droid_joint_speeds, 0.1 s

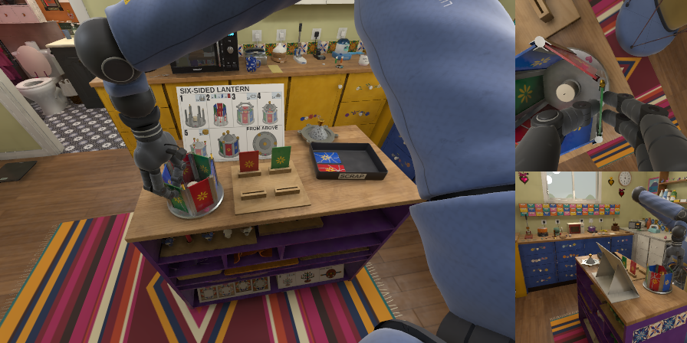R joints 121 6 -105 114 -67 23 52, 567 153 125, 0 0 -100, -84 55 0, 1, tips 0 -13 177, 15 11 178, -15 11 178. Torso joints 573. Camera 138 -17 554, 72 -13 -68, -18 -98 0

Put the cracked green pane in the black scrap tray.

[0.02, 0.00, 0.02, -0.01, -0.01, 0.03, 0.00, 1.00, 0.000, 0.010, -0.013, 0.000, 0.000, 0.000, 0.000, 0.000, 0.000, 0.000]
